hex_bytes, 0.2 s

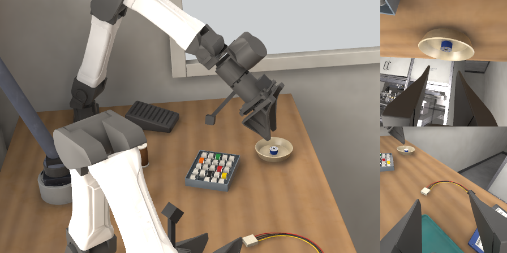R 14 732 825, 67 23 71, 73 -35 -58, 75. L 145 798 1275, 67 69 -28, 39 0 92, 42. Camera 859, -3 52 85, 100 5 0

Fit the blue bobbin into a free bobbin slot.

8008008008008008000007FA8018078007F18026FA
